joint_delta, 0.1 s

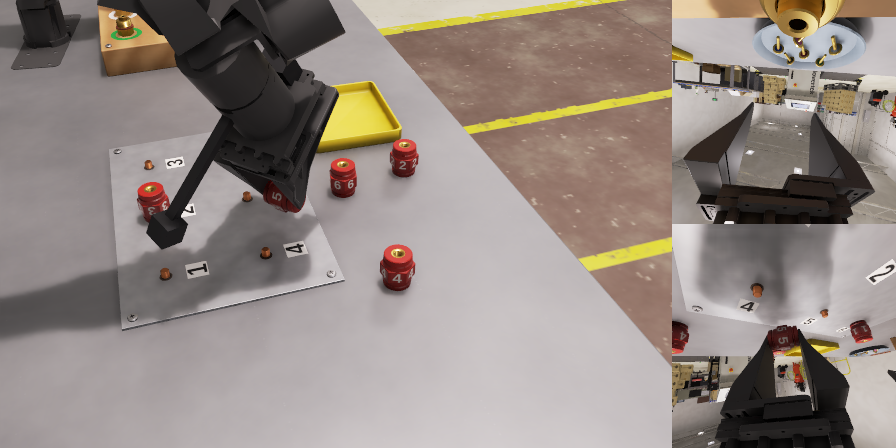R joints 7 4 122 28 66 -40, 397 -217 41, 34 45 -82, -79 61 1, 35. L joints -1 -39 155 1 86 -6, 358 296 106, 89 -6 -46, 10 99 7, 75. Camera 395 -759 435, 8 78 -63, 99 -12 -2

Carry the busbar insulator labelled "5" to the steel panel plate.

R505515509480499500496
